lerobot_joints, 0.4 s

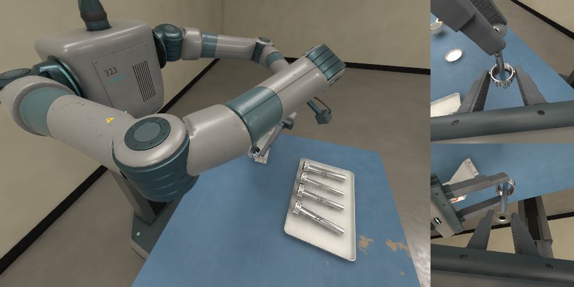R joints 92 3 -83 75 -60 96 -86, 518 119 310, -48 16 -87, -31 -95 0, 36. L joints 69 56 -80 108 -53 55 -68, 520 126 220, -15 -82 -55, -98 18 0, 51. Torso joints 814. Base. Camera 681 -342 690, -42 60 -68, 84 54 -4
{"right_j1.pos": 91.5, "right_j2.pos": 3.2, "right_j3.pos": -83.0, "right_j4.pos": 74.9, "right_j5.pos": -60.3, "right_j6.pos": 96.1, "right_j7.pos": -86.5, "right_grip.pos": 28, "left_j1.pos": 69.2, "left_j2.pos": 56.4, "left_j3.pos": -79.7, "left_j4.pos": 108.3, "left_j5.pos": -52.5, "left_j6.pos": 54.5, "left_j7.pos": -67.8, "left_grip.pos": 40, "t1.pos": 814.4, "forward.pos": 0.0, "left.pos": 0.0, "turn_left.pos": 0.0}

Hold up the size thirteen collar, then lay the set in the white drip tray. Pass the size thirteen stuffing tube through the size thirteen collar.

{"right_j1.pos": 86.9, "right_j2.pos": 3.7, "right_j3.pos": -86.8, "right_j4.pos": 75.9, "right_j5.pos": -63.9, "right_j6.pos": 91.4, "right_j7.pos": -88.8, "right_grip.pos": 27, "left_j1.pos": 69.1, "left_j2.pos": 56.4, "left_j3.pos": -79.7, "left_j4.pos": 108.4, "left_j5.pos": -52.5, "left_j6.pos": 54.5, "left_j7.pos": -67.9, "left_grip.pos": 32, "t1.pos": 814.9, "forward.pos": 0.1, "left.pos": -0.1, "turn_left.pos": 0.0}
